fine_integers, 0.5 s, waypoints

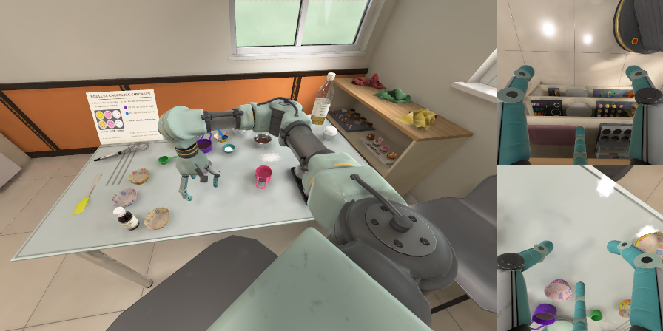R 474 -157 87, -1 0 -100, 57 82 -1, 92, tips 0 -54 147, 47 27 147, -47 27 147. L 67 623 140, 0 0 -100, -1 -100 0, 142, tips 0 82 147, 71 -41 147, -71 -41 147. Base. Head -40 45. Camera 85 -51 546, 54 -46 -70, -64 -77 0
47404,-15680,8701,-9343,-29914,108,9154,0,-5367,14675,4660,2692,14663,-4651,2709,14668,6724,62285,13973,-31403,110,3,14210,0,8201,14657,7109,-4103,14653,-7108,-4103,14654,0,0,0,-6984,7807

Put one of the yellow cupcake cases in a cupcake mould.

49269,240,8466,-12569,-28760,74,9197,0,-5449,14674,4651,2746,14660,-4678,2734,14668,6713,62258,13987,-31413,108,-2,14210,0,8202,14656,7110,-4103,14653,-7109,-4104,14653,6,11,0,-6970,7804
